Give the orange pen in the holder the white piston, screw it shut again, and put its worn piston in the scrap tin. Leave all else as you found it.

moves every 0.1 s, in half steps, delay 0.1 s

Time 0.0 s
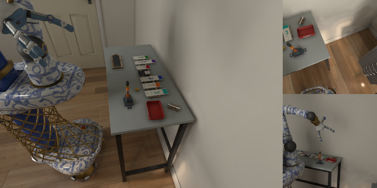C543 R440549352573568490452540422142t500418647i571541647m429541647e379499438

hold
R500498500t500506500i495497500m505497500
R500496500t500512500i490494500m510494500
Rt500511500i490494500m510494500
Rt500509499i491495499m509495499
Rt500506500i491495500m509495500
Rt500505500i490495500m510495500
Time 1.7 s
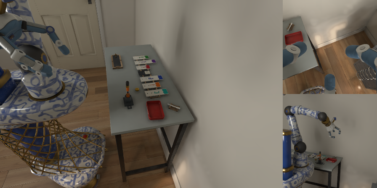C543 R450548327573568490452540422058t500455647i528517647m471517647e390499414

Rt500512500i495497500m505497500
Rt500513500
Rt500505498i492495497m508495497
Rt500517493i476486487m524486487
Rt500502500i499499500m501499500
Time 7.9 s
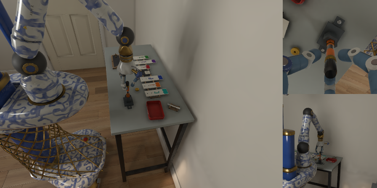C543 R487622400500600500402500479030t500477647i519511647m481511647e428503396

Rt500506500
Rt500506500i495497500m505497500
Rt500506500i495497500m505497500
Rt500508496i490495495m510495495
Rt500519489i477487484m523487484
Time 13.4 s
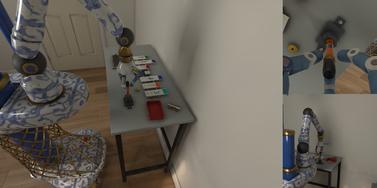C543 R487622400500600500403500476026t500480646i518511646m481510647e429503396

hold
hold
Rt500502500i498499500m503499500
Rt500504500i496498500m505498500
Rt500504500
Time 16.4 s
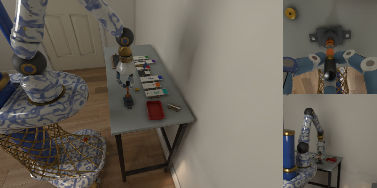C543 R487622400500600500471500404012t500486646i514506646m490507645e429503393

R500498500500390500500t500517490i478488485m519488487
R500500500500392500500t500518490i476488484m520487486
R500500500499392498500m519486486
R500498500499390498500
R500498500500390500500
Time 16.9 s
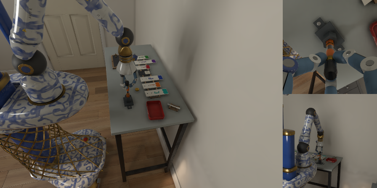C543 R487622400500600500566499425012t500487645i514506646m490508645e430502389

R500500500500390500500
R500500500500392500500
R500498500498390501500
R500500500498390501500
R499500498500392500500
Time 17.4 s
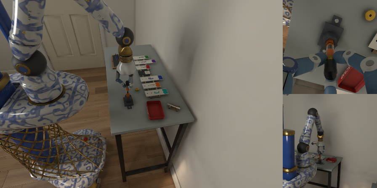C543 R487622400500600500598500517011t500487645i513506646m490508645e431502384

R499498498500392500500
R500498500500390500500i476488484m519486486
R500500500500390500500e505504473
R500500500500390500500
R499500498500390500500
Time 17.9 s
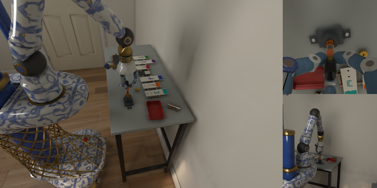C543 R487622400500600500537500593011t500486645i513507646m489507645e432503378

R498500501499390498500
R499500498497390500500
R499500498498392501500
R499500498500392500500
R500498500500392500500
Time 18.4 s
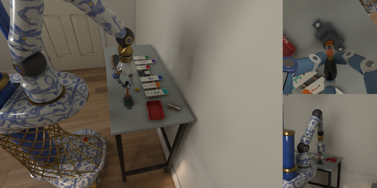C543 R487622400500600500440500580011t500486645i512507645m489506645e434504372

R500500500500390500500
R500500500500390500500e512512463
R499500498500392500500
R499500498500392500500
R499500498500398500500t500513493i483490489m516490490
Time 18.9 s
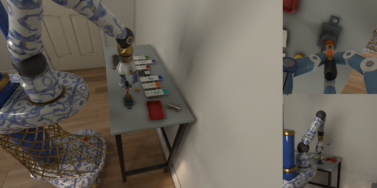C543 R487622400500600500400500490011t500486645i512507645m489506645e436507363

R500500500500436500500t500505498i494496497m506497497
R500500500500474500500t500499500i501500500m499500500
Rt500499500i501501500m499500500
Rt500499500i501501500m499501500
Rt500498499i501501499m499501499
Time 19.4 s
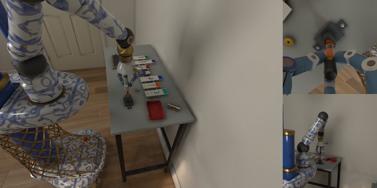C543 R487622400500600500412500452016t500484646i514508646m486507646e437509358

Rm499501499
R500500500500502500500
R500500500500516500500i501501501m498501501
R500500500500534500500t500499501i502501501m498501501
R500500500500566500500t500498501m498501501
R500498500500594500500m498501501
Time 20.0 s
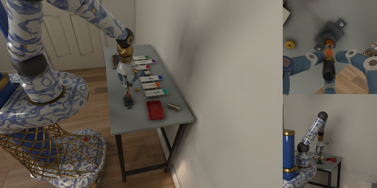C543 R487622400500600500409500460020t500482645i516509646m485508646e437509360

R500498500500604500500
R500500500500606500500
R500500500500608500500
R500498500500608500500
R500498500500608500500
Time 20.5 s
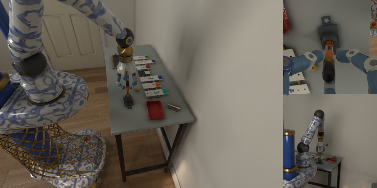C543 R487622400500600500416500554023t500480646i517510646m483510647e435505369

R501500502500606500500
R501500502500606500500
R500500500500608500500
R497498500500608500500
R500498500500608500500
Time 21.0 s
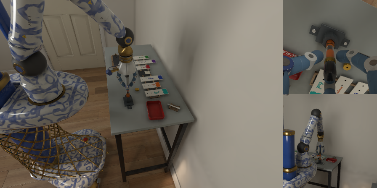C543 R487622400500600500500500600023t500480646i517510646m483510647e433504376

R500500500502606499500
R500500500502606499500
R500500500501606502500
R500500500501608502500
R500500500500608500500
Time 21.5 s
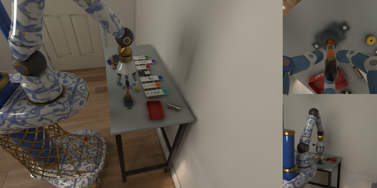C543 R487622400500600500579500562023t500480646i517510646m483510647e431503381

R500498500500608500500
R500498500500608500500
R500500500500608500500
R498500501500606500500
R500500500500606500500
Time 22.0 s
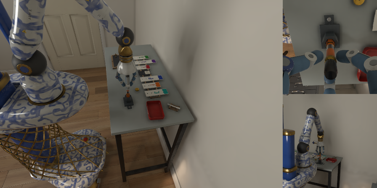C543 R487622400500600500594500466023t500480646i517510646m483510647e430502387

R500500500500608500500
R500500500502608499500
R500500500502606499500
R500498500500606500500
R500500500500608500500
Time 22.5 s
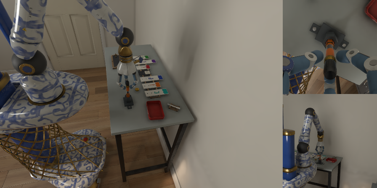C543 R487622400500600500512500401023t500480646i517510646m483510647e429502391

R498500501500608500500
R500500500501608502500
R500500500501608502500
R500500500500606500500
R500500500500600500500t500502501i499499501m503499500
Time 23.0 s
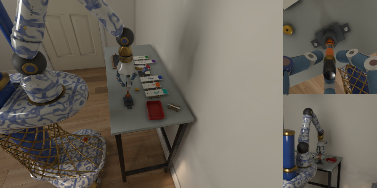C543 R487622400500600500423500437023t500480646i517510646m483510647e429503396

R500500500500564500500t500504501i497498501m505498500
R500500500500524500500t500505500i496498500m505497500
Rt500502499i498499499m501499499
Rt500505498i494496497m505497497
Rt500508496i490494494m510494494
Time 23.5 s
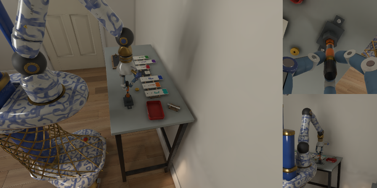C543 R487622400500600500402500481016t500484647i514509647m487508647e428503399

Rt500510495i488493493m513493493
Rt500509496
R500498500500480500500i489493494
R500498500500438500500
R500498500500404500500m511494494
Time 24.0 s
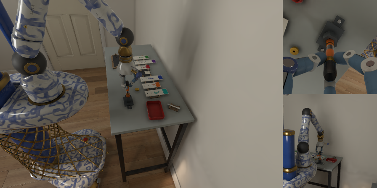C543 R487622400500600500403500475013t500486646i513508646m488507646e428503399

R500500500499392498500
R500500500499390498500
R499498498500390500500
R499498498500390500500
R500500500500390500500
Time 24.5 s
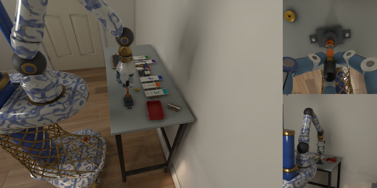C543 R487622400500600500466500406013t500486646i512508646m488506646e429503394

R500500500500390500500
R500500500500390500500
R500500500499390498500
R500498500499392498500
R499498498500392500500
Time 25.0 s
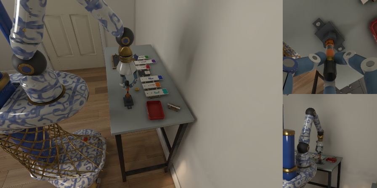C543 R487622400500600500563500422012t500486646i512508646m488506646e430502389

R499500498498390501500
R500500500498390501500
R500500500500390500500t500509496i490492495m512495494
R500500500500390500500
R499498498500390500500
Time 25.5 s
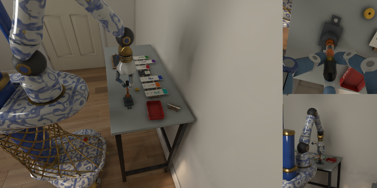C543 R487622400500600500599500513012t500486646i512508646m488507646e431502385

R500500500500390500500
R498500501500390500500e506504475
R500500500498392501500
R499500498498390501500
R500500500500390500500
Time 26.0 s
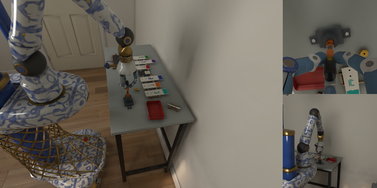C543 R487622400500600500540500591012t500486646i513508646m488507646e432503379

R499500498500390500500
R499500498500390500500
R500500500500392500500
R500500500500392500500
R499500498500390500500
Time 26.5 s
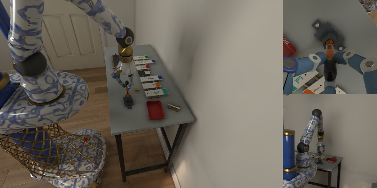C543 R487622400500600500451500587012t500486646i513508646m488507646e434504373

R499500498500390500500
R499500498500390500500
R500500500500390500500
R498500501500390500500e511516459
R500500500500412500500t500505498i494496497m507497497e511518456
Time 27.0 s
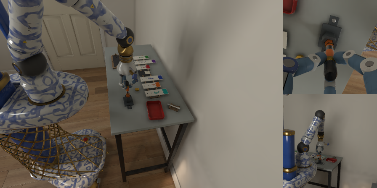C543 R487622400500600500400500493012t500486646i513507646m488507646e436507365

R500500497500454500500t500501500i499500500m501500500
R499500498500486500500t500499500i501500500m499500500
R498500501500498500500t500499500i502500500m499501500
Rt500498499i502501499m499501499
Rt500498499i502501499m498502499
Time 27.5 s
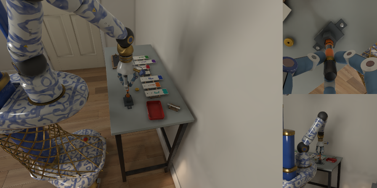C543 R487622400500600500412500453016t500484647i514508647m486507646e437509359

Rt500498500i502501500
Rt500498500m498501500
Ri502501501m498501501
Rt500499500
hold
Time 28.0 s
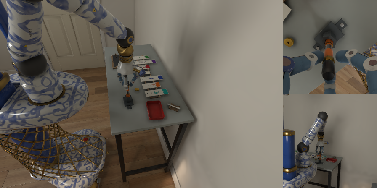C543 R487622400500600500412500453022t500481646i516510646m484509646e437509359

R500498500500504500500
R500490500500518500500
R500486500500540500500
R500490500500572500500
R500496500500596500500
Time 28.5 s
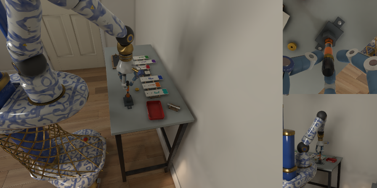C543 R487620400500600500404500474023t500481646i517510647m483510646e436508361

R500498500500604500500
R500498500500606500500
R500500500500608500500
R500500500500608500500
R500500500500606500500
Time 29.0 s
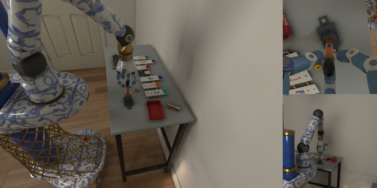C543 R487620400500600500425500566023t500481646i517510647m483510646e433504369

R500498500500606500500
R500498500500608500500
R500500500500608500500
R498500501500608500500
R500500500500606500500
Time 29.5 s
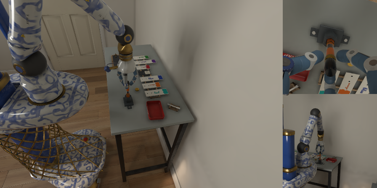C543 R487620400500600500515500599023t500481646i517510647m483510646e431503376

R500500500500606500500
R501500502500608500500
R500498500500608500500
R500498500502606499500
R500500500502606499500
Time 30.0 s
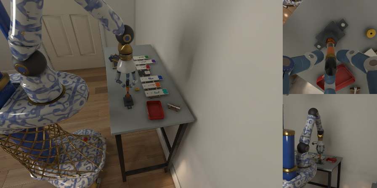C543 R487620400500600500592500540023t500481646i517510647m483510646e430502381

R500500500500608500500
R500500500500608500500
R500500500500606500500
R500500500501606502500
R500498500501608502500
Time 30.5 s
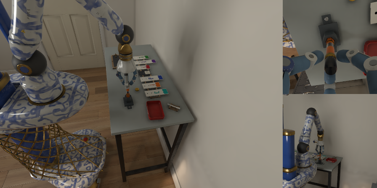C543 R487620400500600500588500453023t500481646i517510647m483510646e429502386

R498498501500608500500
R498500501500606500500
R500500500500608500500
R500500500500608500500
R500500500500608500500
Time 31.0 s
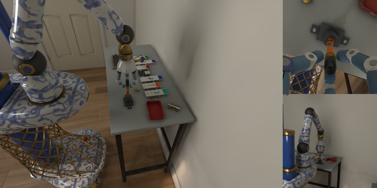C543 R487620400500600500498500400023t500481646i517510647m483510646e428502390

R500500500500606500500
R500500500500606500500
R500500500500606500500
R500500500500608500500
R500500500500594500500t500503501i496498500m503498501
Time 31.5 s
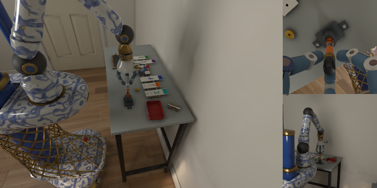C543 R487620400500600500415500448023t500481646i517510647m483510646e427502395

R500500500500556500500t500504501i495497500
Rt500505500m505497500
Rt500503499i497498498m504498498
R500498500500500500500t500506497i493496496m508496496
Rt500508496i489494494m511494494
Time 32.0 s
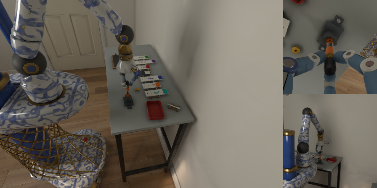C543 R487620400500600500402500480015t500485647i513508647m487508647e427502397

Rt500508496i489494494m511494494
R500500500500486500500
R500500500500446500500i490494495m509494495
R499500498500408500500
R499500498499392498500
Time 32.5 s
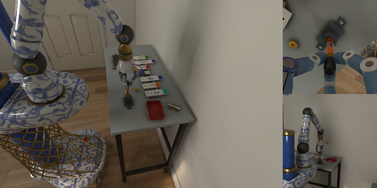C543 R487620400500600500411500455012t500486646i512508646m488507646e427502396

R500500500499390498500
R498500501500390500500t500508496i492493495m511497495
R498500501500390500500
R499498498500390500500
R500498500500390500500
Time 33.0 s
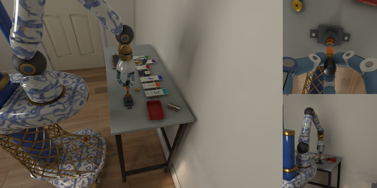C543 R487620400500600500492500400012t500486646i512508646m488506646e428502392

R500500500500390500500
R500500500499392498500i492492495
R499500498499392498500
R499500498500390500500
R500500500498390501500
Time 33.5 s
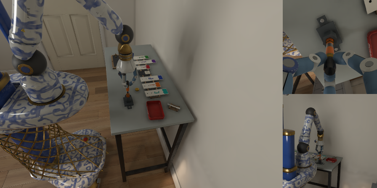C543 R487620400501600500581500441012t500486646i512507646m488507646e428502388

R500500500498390501500
R500500500500390500500
R499498498500390500500
R499498498500390500500
R500500500500390500500
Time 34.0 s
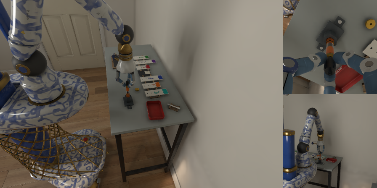C543 R487620400500600500592500539012t500486646i512507646m488507646e429502383

R500500500498390501500
R500500500498392501500
R500500500500390500500
R499500498500390500500
R499500498500390500500
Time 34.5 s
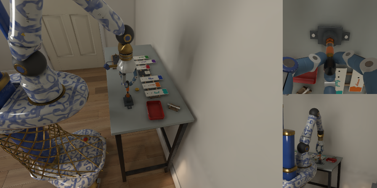C543 R487620400500600500515500599012t500486646i512507646m488507646e430502379

R499500498500390500500
R499500498500390500500t500507497i491491494
R500500500500392500500
R500500500500390500500
R499500498499390498500e507506469
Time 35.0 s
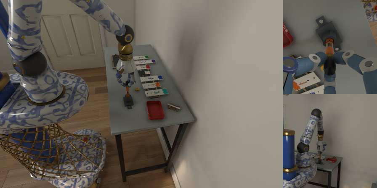C543 R487620400500600500423499564012t500486646i512507646m488507646e432503373

R499500498499390498500
R500500500500392500500
R500500500498392501500
R500496500498404501500i491494494e511518453
R500480500500444500500e501514453
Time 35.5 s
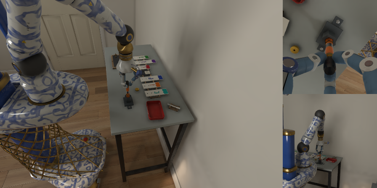C543 R487620400500600500403500477012t500486646i512506646m488507646e434506365

R499466498e488504466
R498462501e486500475
R500468500e491500482
R502482499e497502490
hold
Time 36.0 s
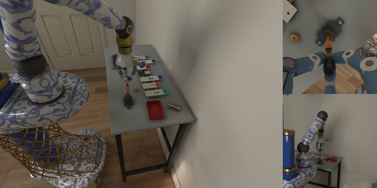C543 R487611400500600500411500454012t500486646i512506645m489507646e432507356

hold
R504500482500518500500t500508496i490494495m509495495
R509500460500538500500
R513500436500560500500
R520504421500574500500
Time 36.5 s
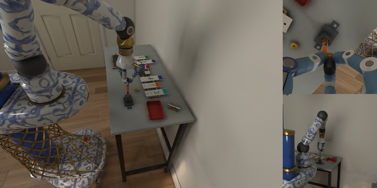C543 R489611395500600500404500472012t500486646i512506646m488507646e431507356

R521522413500582500500
R520544416500582500500
R513572436500562500500
R509594463499536498500m508494495
R505604483499516498500
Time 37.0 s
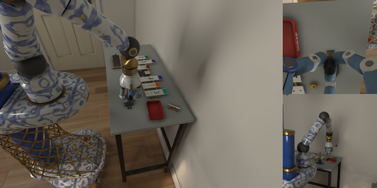C543 R493624375499600501407499537012t500486646i512506646m488507646e432509352

R500602497
R498588501
R500570503
R500546503
R498528501
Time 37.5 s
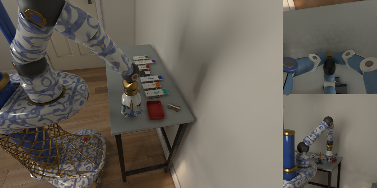C543 R494647374499600501409499541012t500486646i512507646m488506646e447520350

R500514500
hold
hold
R500500500
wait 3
R500500500
hold
